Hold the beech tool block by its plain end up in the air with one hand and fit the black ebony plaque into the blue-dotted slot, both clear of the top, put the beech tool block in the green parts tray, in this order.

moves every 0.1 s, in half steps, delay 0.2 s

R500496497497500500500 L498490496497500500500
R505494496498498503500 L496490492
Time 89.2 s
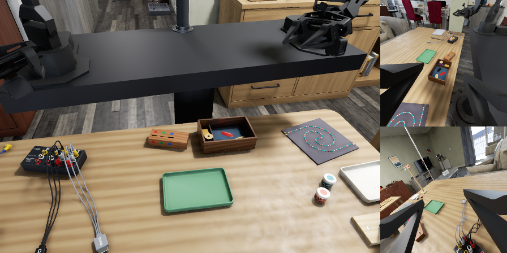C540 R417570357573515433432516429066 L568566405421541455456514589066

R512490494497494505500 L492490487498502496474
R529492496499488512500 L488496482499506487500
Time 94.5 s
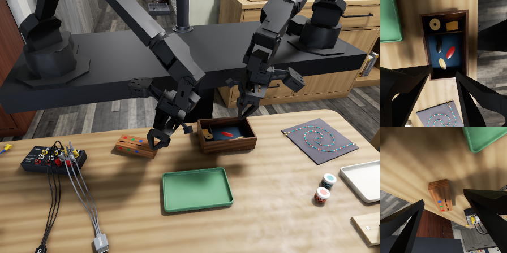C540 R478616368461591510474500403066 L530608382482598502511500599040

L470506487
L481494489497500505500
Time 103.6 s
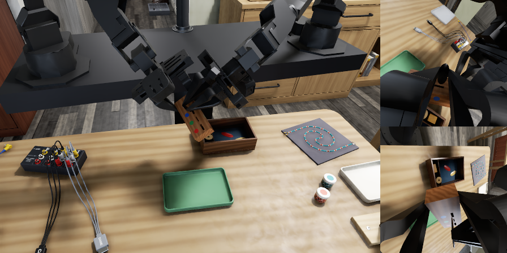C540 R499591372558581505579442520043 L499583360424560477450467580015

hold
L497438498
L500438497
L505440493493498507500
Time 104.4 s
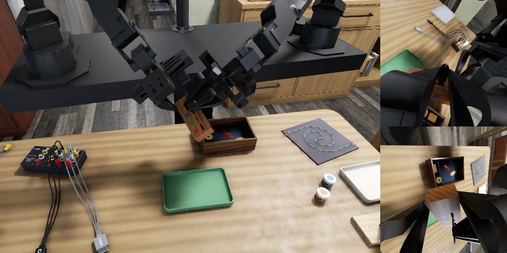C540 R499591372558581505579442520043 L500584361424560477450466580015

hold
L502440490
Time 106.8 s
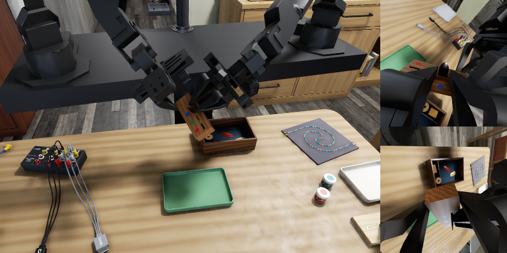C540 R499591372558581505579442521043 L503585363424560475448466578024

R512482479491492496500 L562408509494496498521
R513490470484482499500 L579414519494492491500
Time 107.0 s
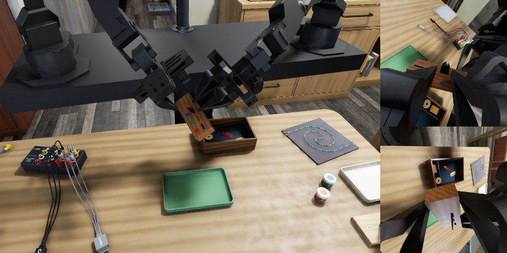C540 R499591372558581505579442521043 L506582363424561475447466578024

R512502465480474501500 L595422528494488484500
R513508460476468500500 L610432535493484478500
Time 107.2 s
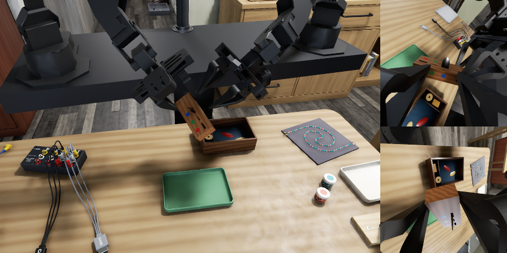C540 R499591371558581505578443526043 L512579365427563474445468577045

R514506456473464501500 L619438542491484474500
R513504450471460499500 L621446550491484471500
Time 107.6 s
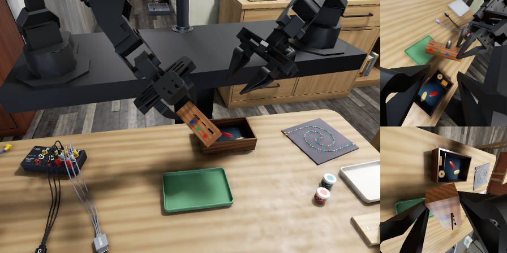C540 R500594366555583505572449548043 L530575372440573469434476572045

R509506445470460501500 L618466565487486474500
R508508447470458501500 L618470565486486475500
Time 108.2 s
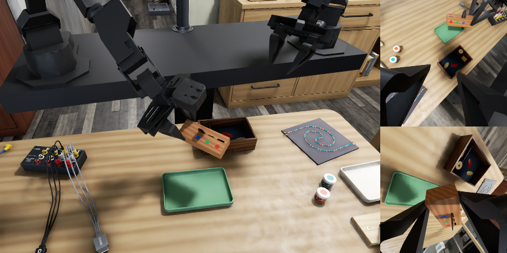C540 R500600354550586505547468583043 L560574389464583459422497563045

R498512440472460502500 L550484526490496493500
R499512443473460503500 L530482513492498497500
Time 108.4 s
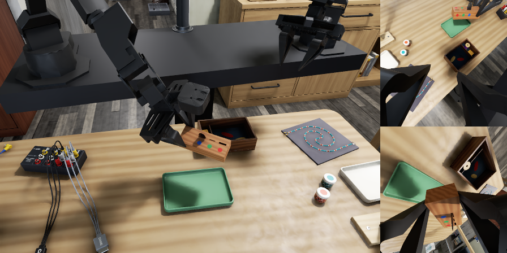C540 R500602351549587505539473588043 L565574392467584457421501562045

R496512446473458503500 L515480503493498500500
R495510448473456503500
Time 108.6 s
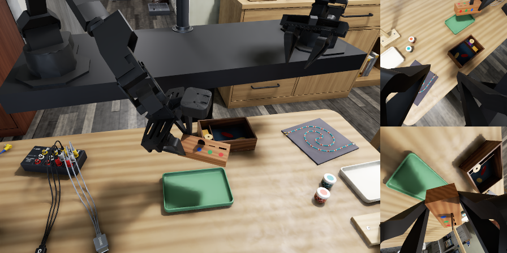C540 R499605347547588504526482595043 L568574394469584456421503561045

R492510445474458502500
R491516447476462503500
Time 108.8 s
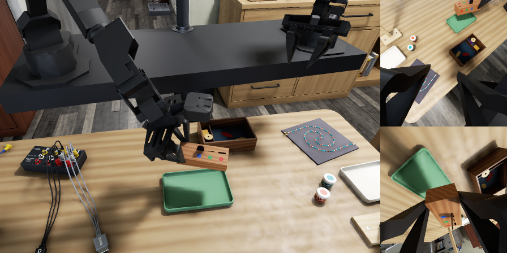C540 R498607344545589504516487598043 L568574394470584456421504561045

R493522451479466502500
R497530459483476500500
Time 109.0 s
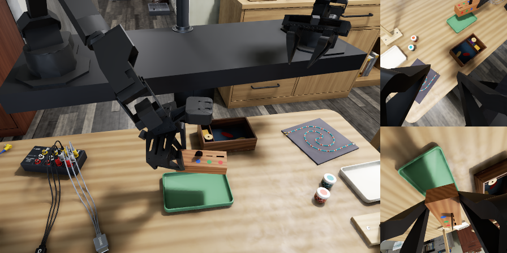C540 R497609341543590504505493600043 L568574394470584456421504561045

R501532467487484498500
R504528473
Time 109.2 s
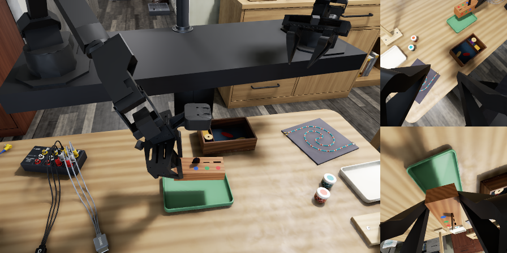C540 R496613338542591504496498600043 L568574394470584456421504561045

R508518479492498497500
hold
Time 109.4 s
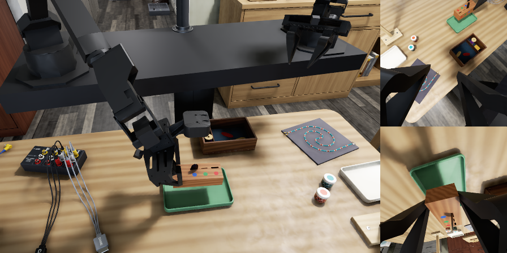C540 R495617337541591504492499600043 L568574394470584456421504561045

R510492485
hold
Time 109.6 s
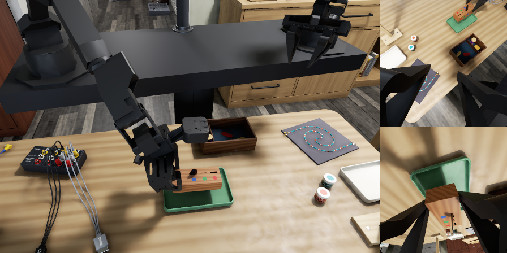C540 R495619336541591503492500600043 L568574394470584456421504561045

hold
hold
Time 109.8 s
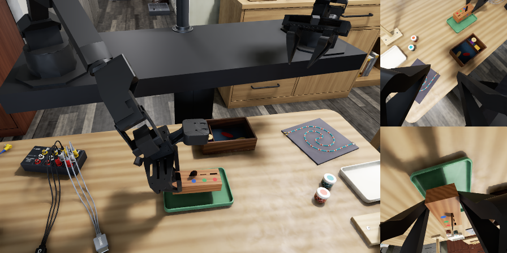C540 R495619336541591503492500600043 L568574394470584456421504561045

R512488489496500495500
R517496490
R517504490499500494500
R517508493
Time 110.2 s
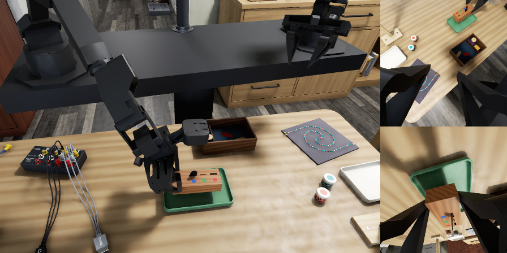C540 R495620336541591503492500600043 L568574394470584456421504561045

R516508491
R513508492
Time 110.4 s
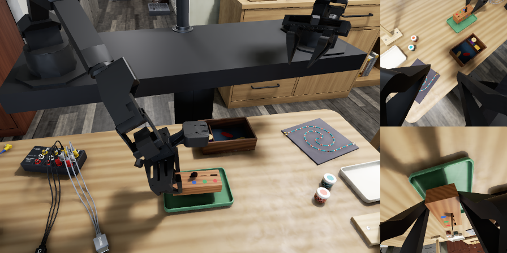C540 R496621336541591504492499600043 L568574394470584456421504561045

R514506490
R514506490
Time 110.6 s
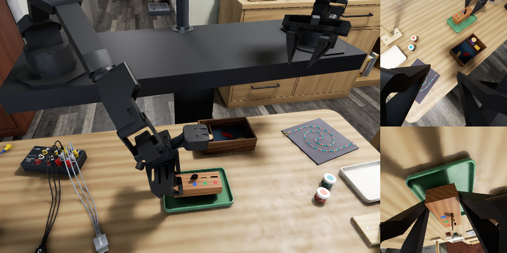C540 R496624337541591505492499600043 L568574394470584456421504561045

R514504490
R512498489
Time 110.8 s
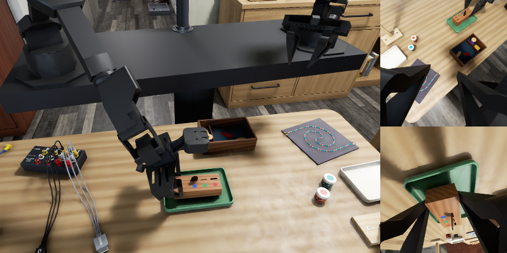C540 R496625337541591505492499600043 L568574394470584456421504561045

R510496492
hold
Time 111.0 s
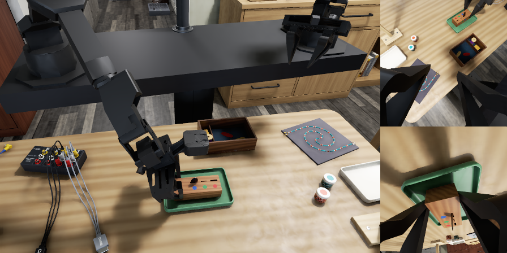C540 R496627336542591504492499600043 L568574394470584456421504561045

hold
hold
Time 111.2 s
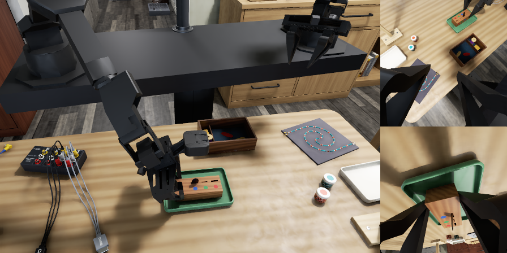C540 R496627336542590504492500600043 L568574394470584456421504561045

hold
R508494496498498499514
hold
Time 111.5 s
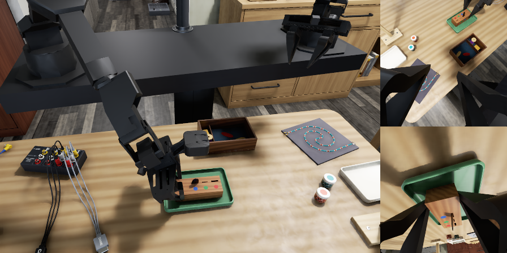C540 R496627336542590504492500600043 L568574394470584455421504561045

R509492494
hold
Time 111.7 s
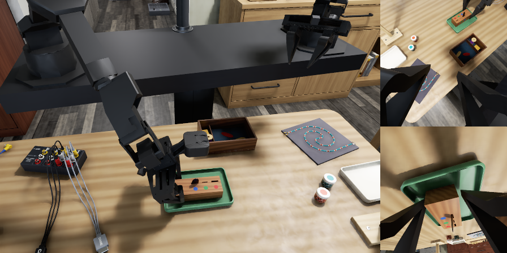C540 R496628336542591504492499600057 L568574394470584455421504561045

R510484492497500498505
R514476490496500495500
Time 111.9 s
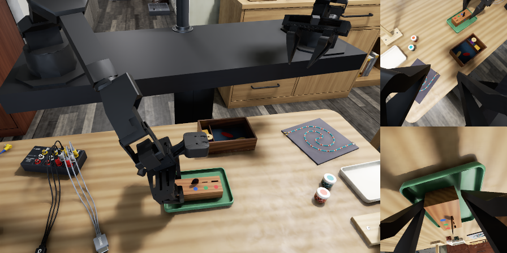C540 R496628336542591504492499600057 L568574394470584455421504561045

R515464489495500494500
R514446488
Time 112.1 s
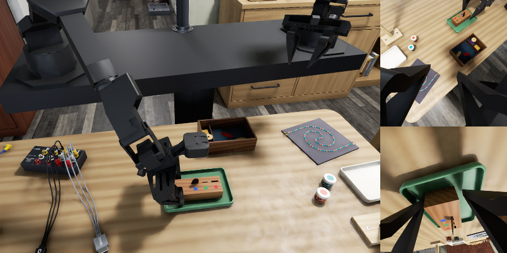C540 R496628336542591504492499600062 L568574394470584455421504561045

R508426486
R500406486
R490396486
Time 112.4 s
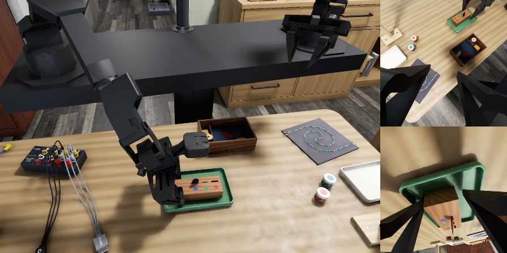C540 R496626336542591505492499600062 L568574394470584455421504561045

R476392493
R466390503
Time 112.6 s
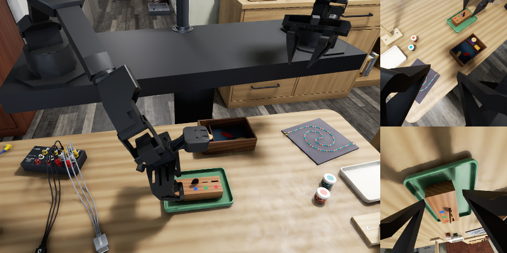C540 R495621336542591505491499600062 L568574394470584455421504561045

R457384519
R452382534493500495500
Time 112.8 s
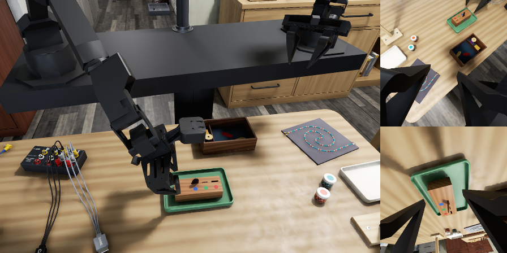C540 R492615337542591504492499600062 L568574394470584455421504561045

R449386545
R451394546
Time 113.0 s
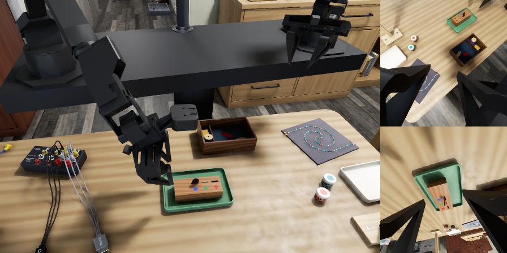C540 R488608340542591504492499600062 L568574394470584455421504561045

R460412536
R471432524
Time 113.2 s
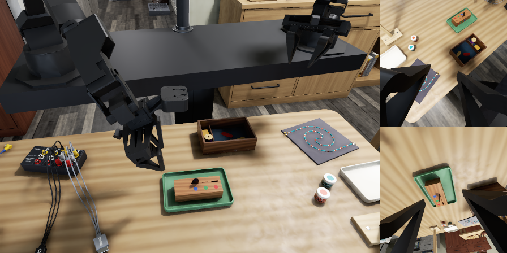C540 R484601344542590504492500600062 L569574394470584455421504561045

R483452510
R493464503
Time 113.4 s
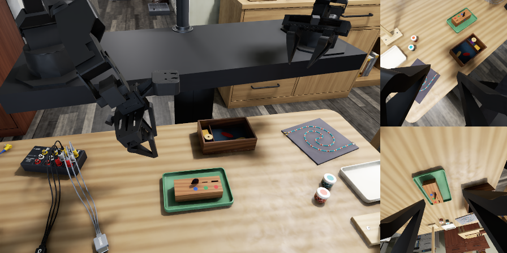C540 R481597347543590504491500600062 L568574394470584455421504561045

hold
hold
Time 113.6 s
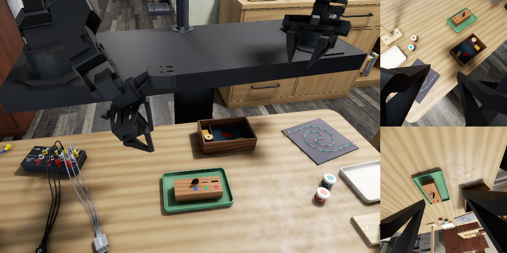C540 R480596348542590504491500600062 L568574394470584455421504561045

hold
hold
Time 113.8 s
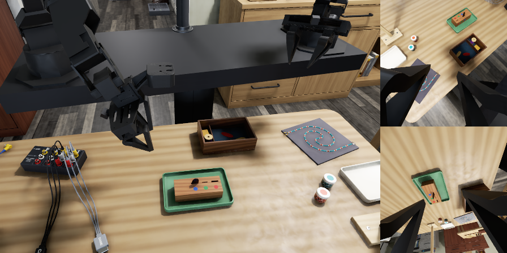C540 R480596348542590504491500600062 L568574394470584455421504561045

hold
hold
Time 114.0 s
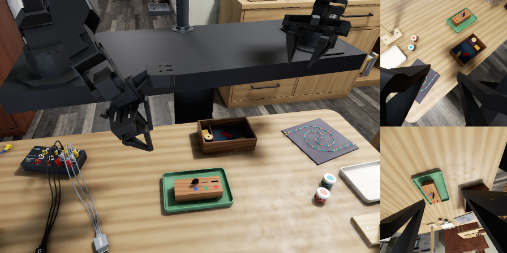C540 R480596348542590504491500600062 L569574394470584455421504561045

hold
hold
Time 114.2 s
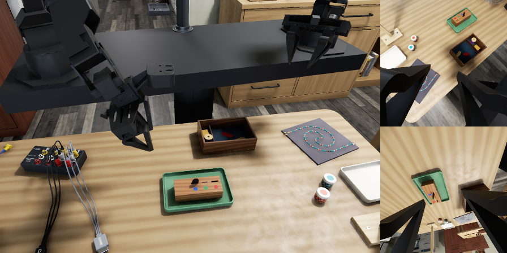C540 R480596348542590504491500600062 L569574394470584455421504561045

hold
hold
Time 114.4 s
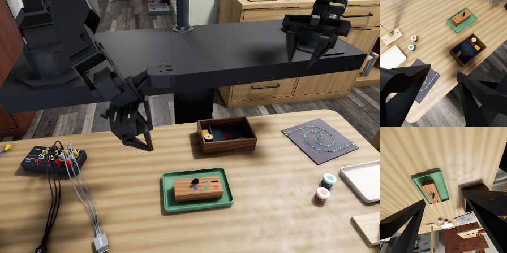C540 R480596348542590504491500600062 L569574394470584455421504561045

done
